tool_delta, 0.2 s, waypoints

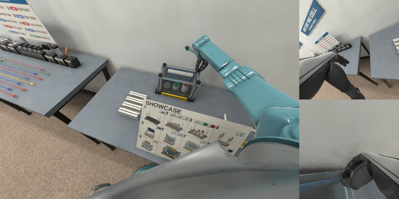R 351 426 604, 0 100 0, 88 0 47, 25, tips 15 27 124, 24 67 125, 7 67 126. L -479 177 141, 0 100 0, 34 0 -94, 96, tips 15 12 123, 21 -106 124, 4 -106 125. Base. Head -20 52. Camera 1389, 0 79 62, 100 0 0

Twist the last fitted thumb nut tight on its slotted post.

R499500499500500451509t500494500i500506500m500506500 L500500500500500500500 B500500500
